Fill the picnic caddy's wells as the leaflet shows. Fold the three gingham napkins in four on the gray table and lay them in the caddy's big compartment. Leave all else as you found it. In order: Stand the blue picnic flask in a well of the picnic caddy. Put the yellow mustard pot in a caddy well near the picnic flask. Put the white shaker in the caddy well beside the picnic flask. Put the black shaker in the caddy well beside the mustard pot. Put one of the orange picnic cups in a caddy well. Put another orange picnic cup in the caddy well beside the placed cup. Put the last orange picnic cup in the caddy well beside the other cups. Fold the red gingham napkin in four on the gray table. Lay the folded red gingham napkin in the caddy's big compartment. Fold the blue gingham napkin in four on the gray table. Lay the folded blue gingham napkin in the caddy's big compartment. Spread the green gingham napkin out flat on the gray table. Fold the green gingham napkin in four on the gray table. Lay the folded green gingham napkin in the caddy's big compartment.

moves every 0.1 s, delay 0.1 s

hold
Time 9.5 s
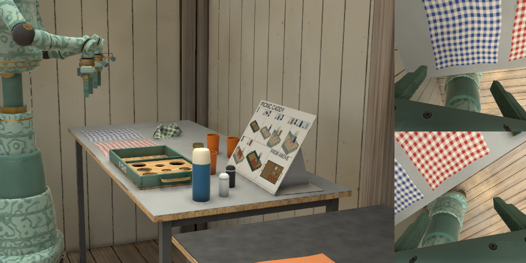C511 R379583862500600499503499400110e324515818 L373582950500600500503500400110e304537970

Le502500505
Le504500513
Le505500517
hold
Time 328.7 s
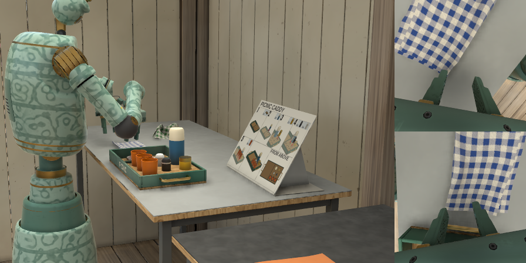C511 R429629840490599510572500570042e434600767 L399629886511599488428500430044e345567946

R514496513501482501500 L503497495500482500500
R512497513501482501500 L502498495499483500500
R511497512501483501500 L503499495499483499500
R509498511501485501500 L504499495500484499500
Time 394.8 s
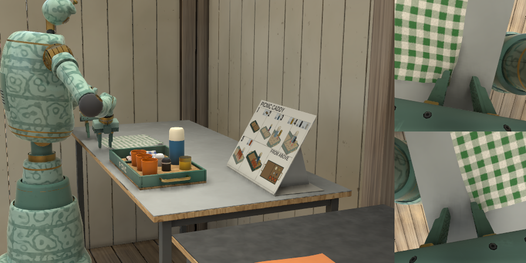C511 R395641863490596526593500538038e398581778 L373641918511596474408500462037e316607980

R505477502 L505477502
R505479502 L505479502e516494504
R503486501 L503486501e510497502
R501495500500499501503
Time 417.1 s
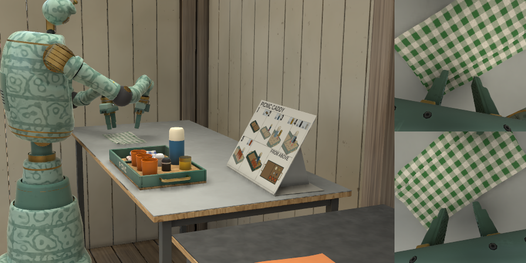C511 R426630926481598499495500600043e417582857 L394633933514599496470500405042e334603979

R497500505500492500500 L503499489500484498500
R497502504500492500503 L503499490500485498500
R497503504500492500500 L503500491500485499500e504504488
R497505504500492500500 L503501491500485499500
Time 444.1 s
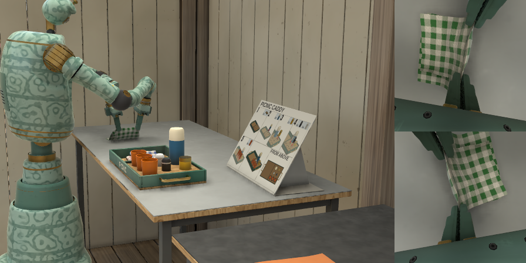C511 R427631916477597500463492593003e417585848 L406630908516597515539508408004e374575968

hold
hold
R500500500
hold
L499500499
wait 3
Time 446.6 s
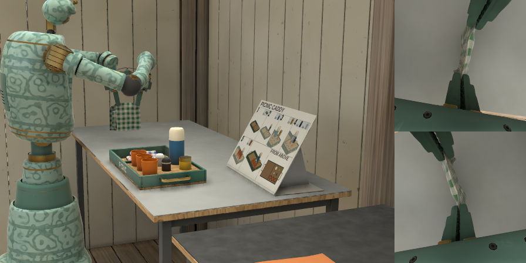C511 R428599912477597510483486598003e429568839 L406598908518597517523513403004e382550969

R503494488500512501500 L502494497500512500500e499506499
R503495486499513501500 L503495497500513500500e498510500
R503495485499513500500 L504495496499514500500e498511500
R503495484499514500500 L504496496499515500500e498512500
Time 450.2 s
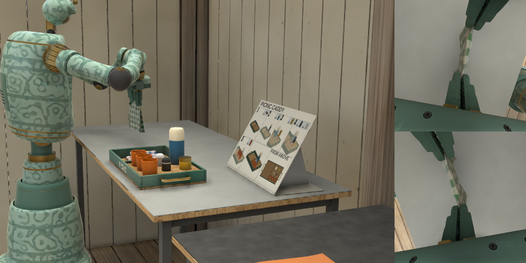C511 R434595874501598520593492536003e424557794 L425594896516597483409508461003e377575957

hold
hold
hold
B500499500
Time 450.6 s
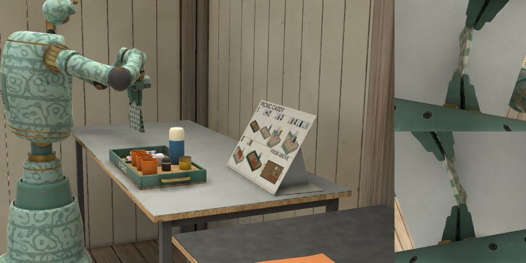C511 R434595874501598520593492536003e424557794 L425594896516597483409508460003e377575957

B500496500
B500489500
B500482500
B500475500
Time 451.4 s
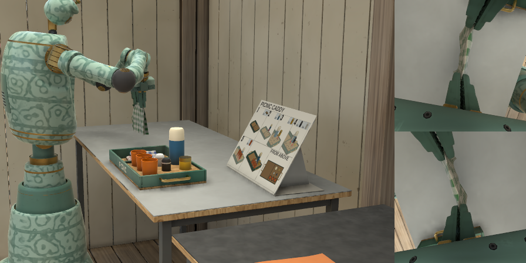C511 R440595859501598520593492536003e430557780 L432594880516597483408508461003e383575943

B499450499
B500448499
B500446499
B500445499
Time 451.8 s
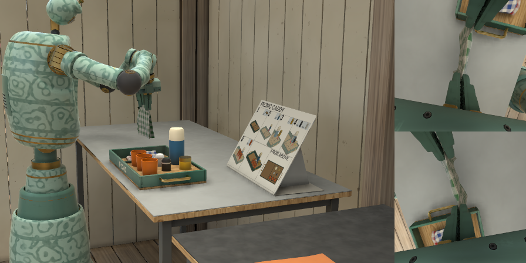C511 R449595838501598520593491536003e437557761 L440594860516597483408508461003e391575924

B500445499
B500445499
B499447499
B499450500
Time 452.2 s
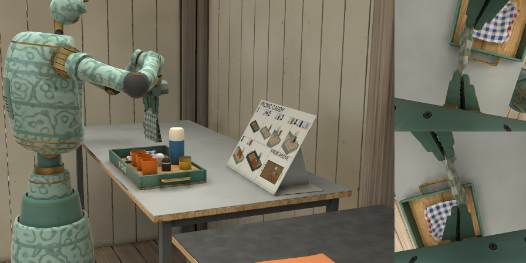C511 R458595816501598520593492536003e446557738 L449594838516597483408508461003e401575902

B500454500
B500458499
B500463499
B500468499
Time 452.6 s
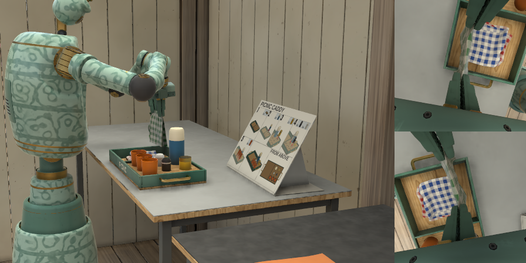C511 R465595798501598520593492535003e454557720 L457594820516597483408508461003e408575883

B500475500
R499499501 B500481500
B500488500
B500495499
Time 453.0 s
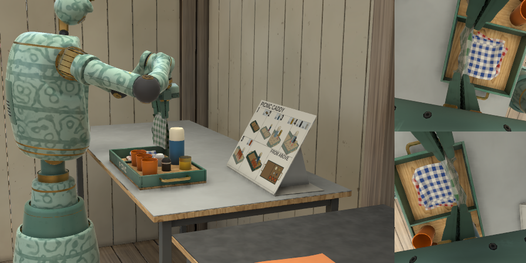C511 R469595789501598520593492535003e458557709 L460594810516597483408508461003e413575872

hold
hold
hold
hold
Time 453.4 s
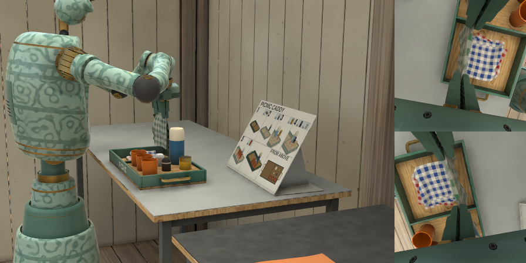C511 R469595788501598520593492535003e458557708 L461594810516597482408508462003e414575871

hold
hold
hold
hold
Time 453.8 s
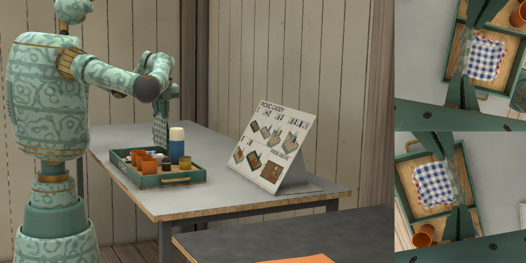C511 R469595788501598520593492535003e458557708 L461594810516597482408508462003e414575871

hold
hold
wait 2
R502502500 L502502500
R505504500 L504504499
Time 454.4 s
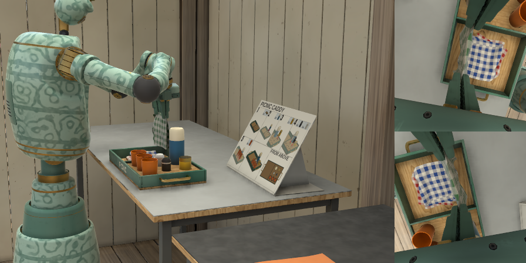C511 R469595788501598520593492535003e458557708 L461594810516597482408508462003e413575871

R507507500 L506507499499499500500
R509510499500499500500 L508509499499499499500
R508512499 L507511499
R506513500500500499500 L505513499499500499500
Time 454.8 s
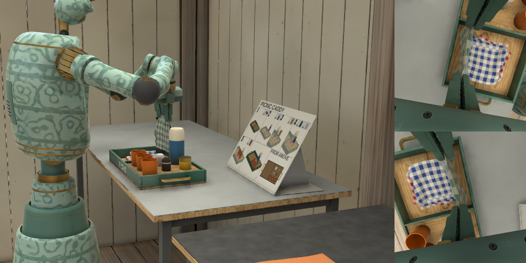C511 R472599788501598520593492536003e458559708 L464598809517597482408508461003e413577869

R502513499 L501514499
R498513499500500498500 L498514499500500498500
R495514498501500498500 L495513498501499497500
R493514497501501497500 L493513498501499497500e491514497
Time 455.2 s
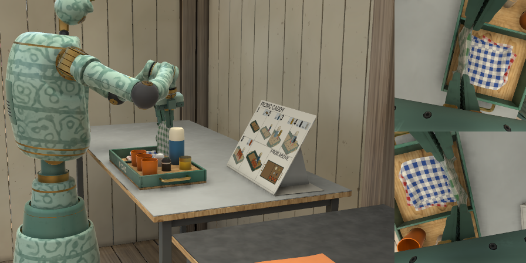C511 R473605788503598520593490536003e457562707 L464604809519596481409510460003e410582867

R492512497501501497500 L492512497501500498500
R491510497501501497500 L491510496501500498500
R491508497501501497500 L490508496501499497500
R490507496501500497500 L490508496501499497500
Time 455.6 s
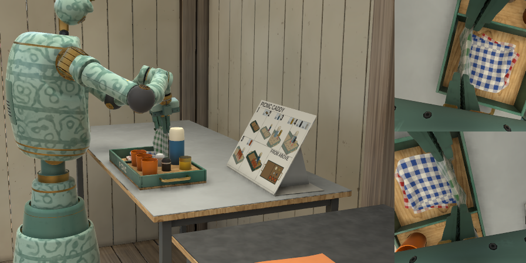C511 R470610786507597521593485535003e454565704 L461609808522596483410514459003e407587867

R489508496501500498500 L490507496502500497500
R489508496502501498500 L489508496502500497500
R490508496502501497500 L489508497501499497500
R490507496501500497500 L489508496501499498500
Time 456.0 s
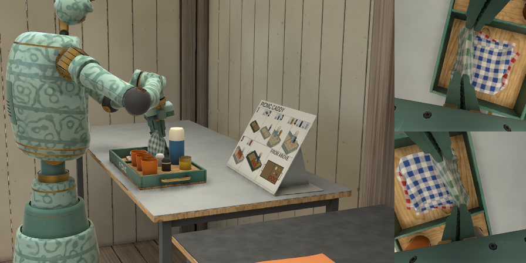C511 R465614785511597523592481534003e451567701 L457612806527595485411519459003e404590867

R490508496501500497500 L489508496501500498500
R490507496501501498500 L491507496501500498500
R493504498 L494504497
R498501499500500499500 L497501499500500499500
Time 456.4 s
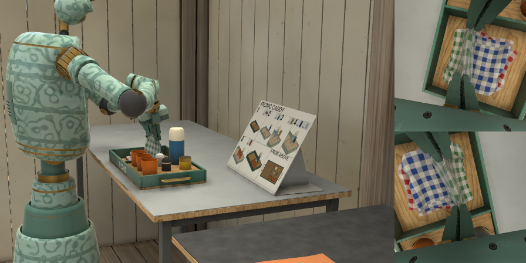C511 R461617783515596525592477533003e447568698 L453616804530595487412522458003e401593867

R500500500
hold
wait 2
L501500501
hold
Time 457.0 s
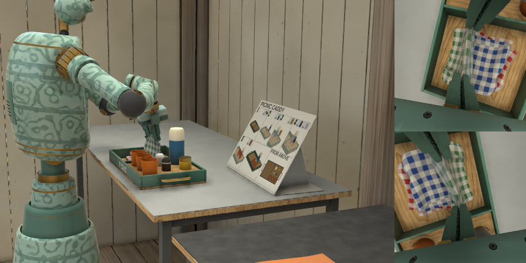C511 R461617783515596525591477533003e447568697 L452616804530594487412523458003e400594867

hold
hold
R495503498500501499500 L495503498501499499500
R491507497501501498500 L491506497501499498500
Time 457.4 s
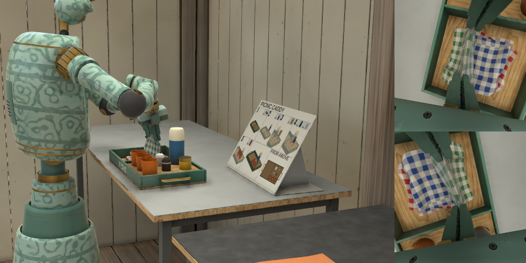C511 R461617783516596525591477533003e447568697 L453616804531594487412523458003e400594867

R489509496501500497500 L489508496501500497500
R489508496501500497500 L489508496501500497500
R490508496501501498500 L490509496501499498500
R490509496501501498500 L490509496501499498500
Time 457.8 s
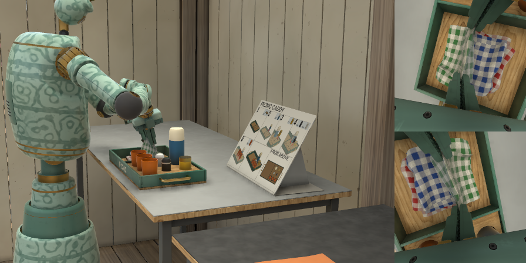C511 R457621781519595526591473532003e444569695 L448620803535593489413527458003e398597867

R490510496501501497500 L490510496501499497500
R490510496501500497500 L490510496501499497500
R490510496501500497500 L490510496501500498500
R490510496 L490510496501500498500
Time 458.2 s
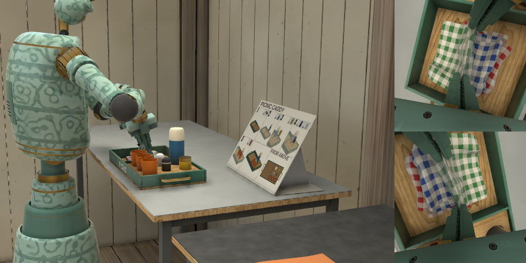C511 R453625779523593527590469531003e441571693 L444624801538592491415531457003e394599867

R491509497501501499500 L491509497501500498500
R492508497501501499500 L491509497
R492508497 L492508497
R492509497 L492508497
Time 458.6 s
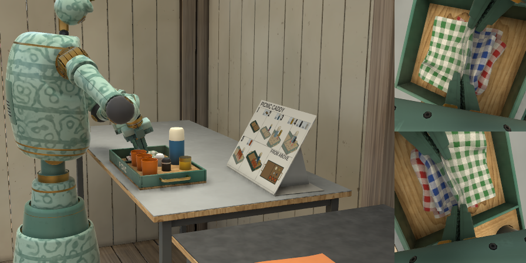C511 R449629778525593528589467530003e438572691 L440628799540591492416533457003e392602867

R493507497 L493507497
R495505498 L495505498
L497503499
R499501500
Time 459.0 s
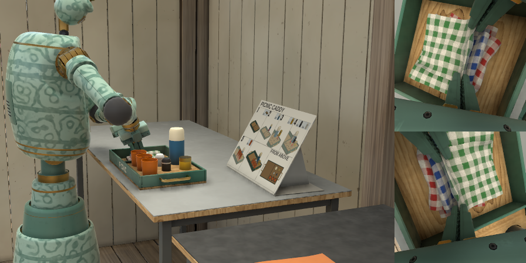C511 R447632777525593528589467530003e436573690 L438631798540591492416533457003e390603867

hold
hold
R499499499500499501500 L499498500500500501500
R498498499499499502526 L498498499499500502525
R497498499498499504500 L497498499498501504500
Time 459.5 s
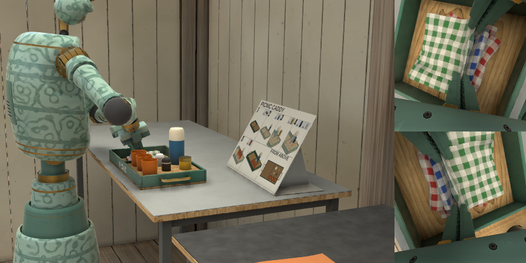C511 R446632777525593528589467530003e436573690 L438631798539592492416532457003e390603866

R495498499498499505512 L495498499498502505526
R494498498498499506500 L494498498498502506500
R493499497497499507500 L492498496497502506500
R491499496497499507500 L491499496497502507500
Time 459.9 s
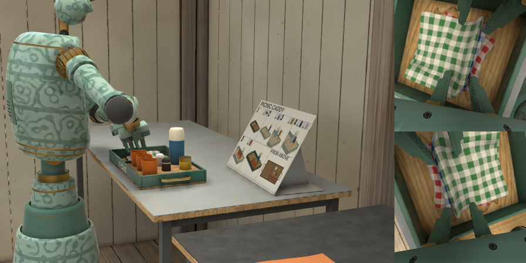C511 R444631776518595526591474532032e437572690 L436630798533594488413525458032e390603866

R490499497497498507503 L491499497497502508503e498502497
R491499497497498508500 L492499497497502507500
R494498498497499507500 L493498497498501507500
R496494499497499506500 L495494499498501506500
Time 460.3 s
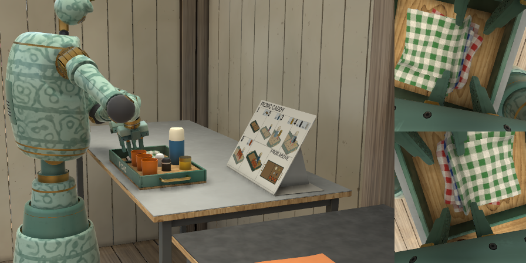C511 R441631774507597522592486535035e439571691 L432630796522596483410514460035e389604865

R497490500498499506500 L497490500498502505500
R498485500498499505500 L498485501498501504500
R499481500498499503500 L499481501499501504500
R501476500499499503500 L500476503499501503500
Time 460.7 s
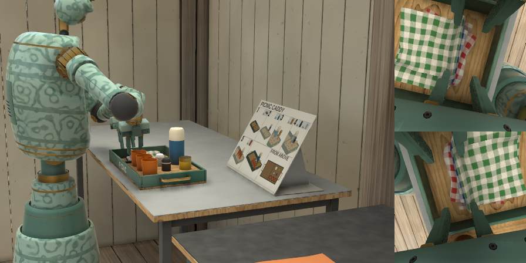C511 R440627774498598518593495537035e441570692 L431626796514597480408506461035e392602866

R503472500499500503504 L502472506499500502504
R506468500499500502500 L503468508499500502500e521479509
R508467501 L504467509e521476510
R507473500500500501500 L504472508500501502500e518478509
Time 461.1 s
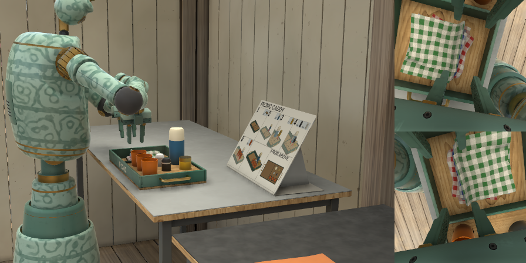C511 R441616774495598517593499537039e445564693 L432614798511597478408502462039e400594869

R505480500 L503480506
R502490500499500501500 L501490503
hold
R500500500
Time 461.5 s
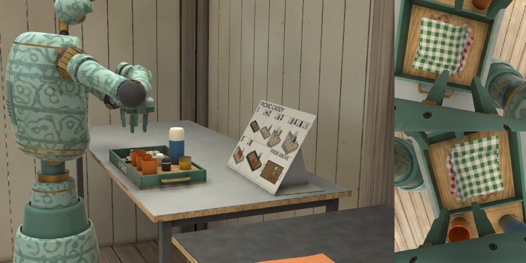C511 R443607774493598516593500537039e448560694 L433605801509597478407500463039e405587872

L500500500
B499500500
B493500500
B482500500
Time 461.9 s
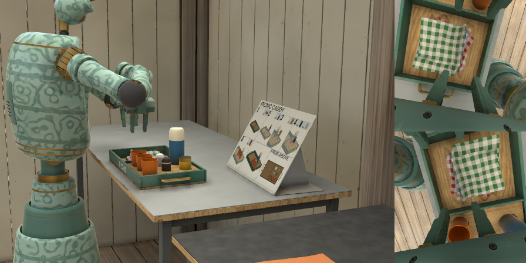C511 R443607774493599516593500538039e448560694 L433606801509597478407500463039e405587872

B469500500
B457500500
B447500500
B440500500
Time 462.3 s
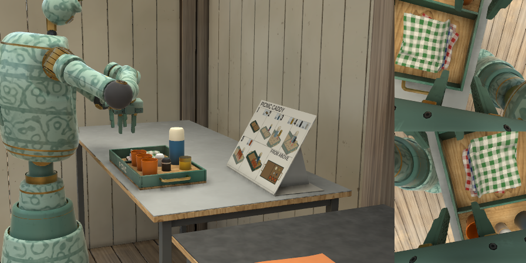C511 R430607769493599516593500537039e437560689 L419606795509597478407500463039e394587868

B437500500
B437500500
B440500500
B445500500
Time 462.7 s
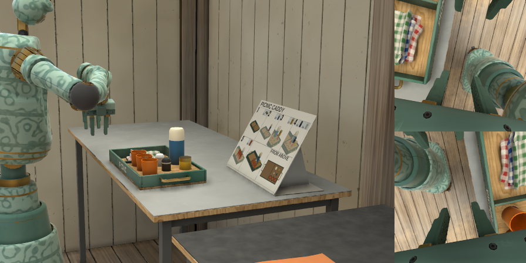C511 R402607757493599516593500537039e406560677 L391606783509597478407500463039e364587855

B453500500
B463500500
B476500500
B490500500
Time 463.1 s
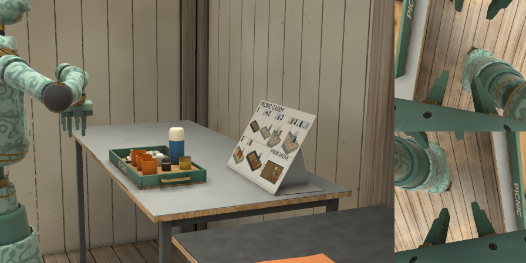C511 R387607751494599516593500537039e393560671 L377605777509597478407500462039e351587850

hold
hold
hold
hold
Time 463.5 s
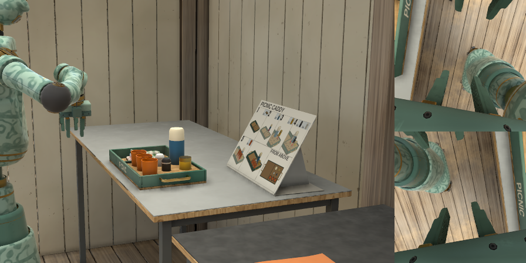C511 R387607751493599516593500537039e391560670 L376606777509597478407500462039e349587849

hold
hold
hold
hold
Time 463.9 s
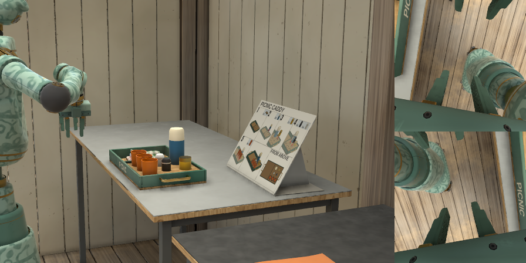C511 R387607751493599516593500537039e391560670 L376606777509597478407500463039e349587849

hold
hold
hold
hold
